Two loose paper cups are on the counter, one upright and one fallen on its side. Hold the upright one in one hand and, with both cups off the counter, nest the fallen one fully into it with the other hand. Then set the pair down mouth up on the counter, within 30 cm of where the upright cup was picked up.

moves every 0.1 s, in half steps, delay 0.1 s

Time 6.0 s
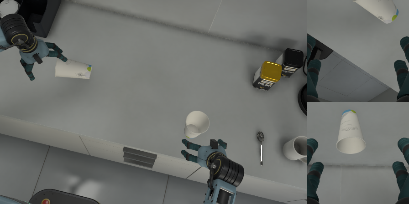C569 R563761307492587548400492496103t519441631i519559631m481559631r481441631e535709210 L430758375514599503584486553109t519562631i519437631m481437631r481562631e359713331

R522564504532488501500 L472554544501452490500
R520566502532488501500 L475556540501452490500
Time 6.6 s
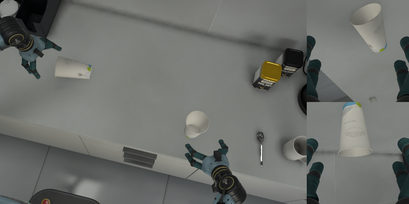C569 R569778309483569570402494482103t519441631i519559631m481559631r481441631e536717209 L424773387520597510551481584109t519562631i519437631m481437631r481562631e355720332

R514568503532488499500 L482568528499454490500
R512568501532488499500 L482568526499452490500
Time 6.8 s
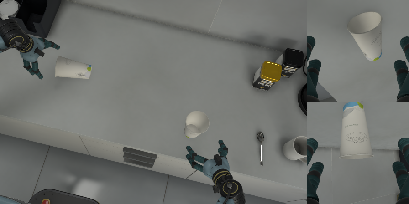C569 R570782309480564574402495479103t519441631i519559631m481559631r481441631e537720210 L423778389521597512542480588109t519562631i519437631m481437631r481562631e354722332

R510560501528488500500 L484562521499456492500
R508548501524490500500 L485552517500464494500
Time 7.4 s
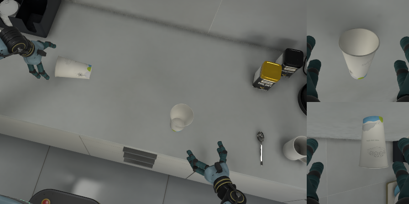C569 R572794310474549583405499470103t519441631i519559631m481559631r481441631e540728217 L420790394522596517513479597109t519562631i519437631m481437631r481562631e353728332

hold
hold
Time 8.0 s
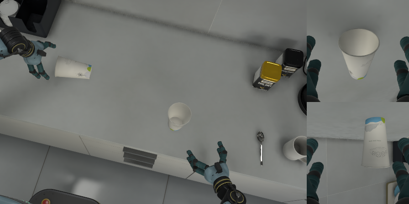C569 R572795310474549583404500470103t519441631i519559631m481559631r481441631e540728217 L420790394522596518513479597109t519562631i519437631m481437631r481562631e353728332

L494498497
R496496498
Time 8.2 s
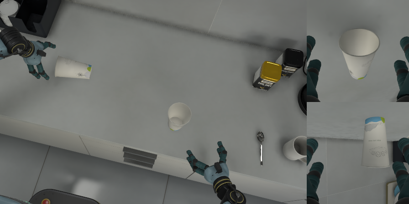C569 R572794310474549583404500470103t519441631i519559631m481559631r481441631e540728217 L420790394522596518513479597109t519562631i519437631m481437631r481562631e352728332

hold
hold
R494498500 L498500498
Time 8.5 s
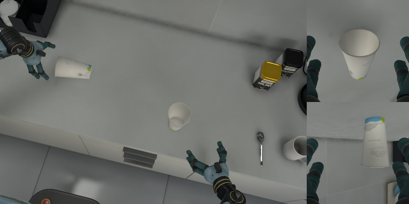C569 R572794310474549583404500470103t519441631i519559631m481559631r481441631e540727217 L420790394522596518513479597109t519562631i519437631m481437631r481562631e352728332

R485504511 L502508500
R470512527 L506520503500500498500
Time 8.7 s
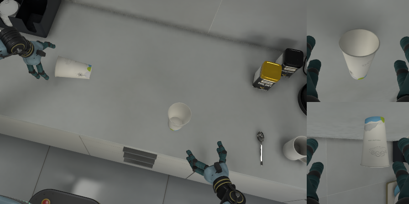C569 R572794310474549583404500470103t519441631i519559631m481559631r481441631e540727217 L420790394522596518513479597109t519562631i519437631m481437631r481562631e352728332

R448524548 L511536509
R431532566 L513546511
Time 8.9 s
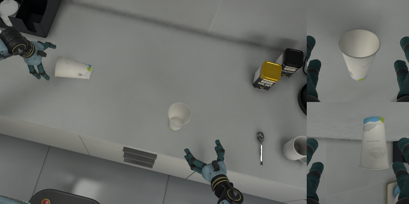C569 R570795313474549583404500470103t519441631i519559631m481559631r481441631e540728218 L421792394522596518513479597109t519562631i519437631m481437631r481562631e353729332

R422536579 L513552511
R423536585 L513550511500500500500
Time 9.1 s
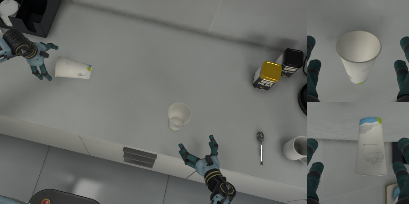C569 R564798318474548584405500470103t519441631i519559631m481559631r481441631e541728220 L422796396522596517513479597109t519562631i519437631m481437631r481562631e355731332

R429532586 L511548509
R437528585 L511542507
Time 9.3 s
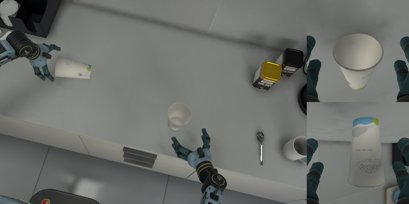C569 R558801325474548583405500470103t519441631i519559631m481559631r481441631e542729223 L423800397522596517513480597109t519562631i519437631m481437631r481562631e358733332

R450522580 L508538503
R462516571 L504532504
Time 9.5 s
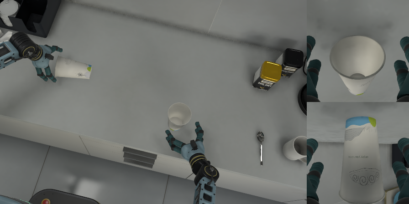C569 R553804333474548583405500470103t519441631i519559631m481559631r481441631e543731228 L424804398522596517513480597109t519562631i519437631m481437631r481562631e361735332

R472510554 L504524502
R481504538 L502516502
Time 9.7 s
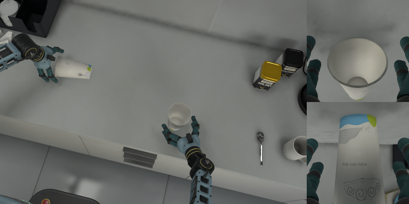C569 R550805339474549583405500470103t519441631i519559631m481559631r481441631e543732233 L425807398522596517513480597109t519562631i519437631m481437631r481562631e363737331

R490500519
L498504498
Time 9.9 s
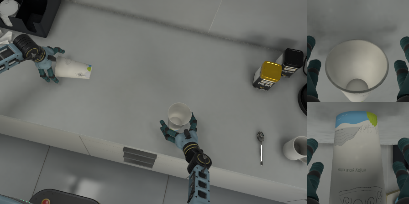C569 R549806342474549583405500470103t519441631i519559631m481559631r481441631e543733236 L425808398522596517513480597109t519562631i519437631m481437631r481562631e364738331

hold
hold
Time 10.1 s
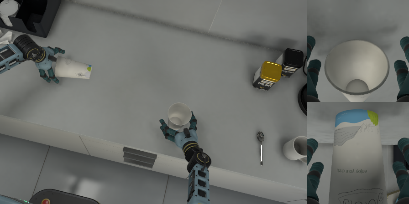C569 R549806342474549583405500470103t519441631i519559631m481559631r481441631e543734237 L425808398522596517513480597109t519562631i519437631m481437631r481562631e365738331

hold
Rt500505500i500494500m500494500r500506500 Lt500494500i500506500m500506500r500494500
Rt500511500i500488500m500488500r500512500 L498498496t500488500i500512500m500512500r500488500
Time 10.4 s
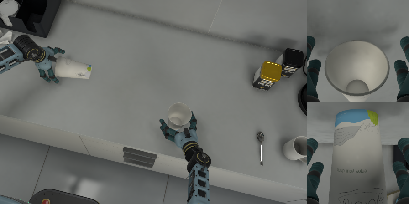C569 R549806342474549583404500470103t519441631i519559631m481559631r481441631e543734237 L425809398522596517513479597109t519562631i519437631m481437631r481562631e365738331

Rt500511500i500488500m500488500 Lt500488500r500488500
Rt500511500i500489500m500489500r500511500 Lt500489500i500511500m500511500r500489500
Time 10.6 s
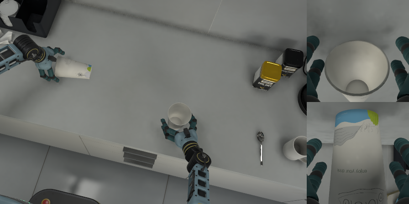C569 R549806342474549583404500470088t519448632i519552631m481552631r481448631e543734237 L425809398522596517513479597093t519554631i519445632m481445631r481555631e365738331

Rt500511500i500489500m500489500r500511500 Lt500497500i500506500m500506500r500494500
Rt500511500i500489500m500489500r500511500 Lt500496500i500506500m500506500r500494500
